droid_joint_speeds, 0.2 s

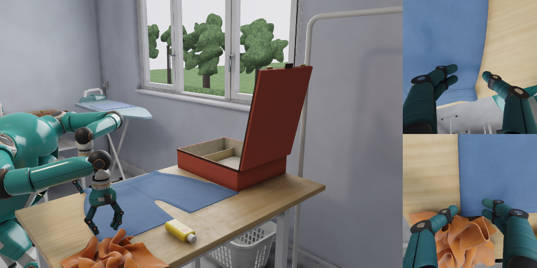R joints 85 76 -38 77 -97 102 155, 579 -421 48, -1 0 -100, 71 71 -1, 44, tips 0 -31 145, 12 30 147, -12 30 147. L joints 127 22 -76 93 -85 89 -56, 397 -128 53, 0 0 -100, -91 -42 0, 45, tips 0 32 145, 12 -30 147, -12 -30 147. Torso joints 334. Base. Camera 1004 -1391 624, -10 96 -25, 100 10 -1

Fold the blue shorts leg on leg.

[-0.09, -0.07, -0.04, -0.03, -0.06, -0.13, -0.01, 0.65, 0.000, 0.000, 0.000, 0.000, 0.000, 0.000, 0.000, 0.000, 0.000, -0.11, -0.01, -0.09, 0.02, -0.12, -0.09, -0.02, 0.64, 0.000, 0.000, 0.000, 0.000, 0.000, 0.000, 0.000, 0.000, 0.000, 0.000, 0.000, 0.000, 0.00]
